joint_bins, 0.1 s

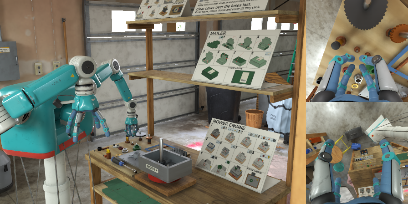R joints 74 75 -39 111 107 -113 -33, 388 -326 444, 0 1 -100, 0 100 1, 126, tips 0 -73 123, 72 0 123, 0 72 123, -72 0 123. L joints 17 110 -90 93 -43 24 1, 117 693 88, 0 0 -100, 71 70 0, 19, tips 0 17 123, 16 0 123, 0 -16 123, -16 0 123. Torso joints 635. Base. Camera 907 -1186 751, -31 93 -21, 95 32 -2

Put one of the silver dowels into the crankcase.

128 128 128 128 128 128 128 255 128 128 128 128 128 128 128 128 128 128 128 128 127 123 128 124 129 127 127 40 128 128 128 128 128 128 128 128 128 128 128 128 128 128 128 128
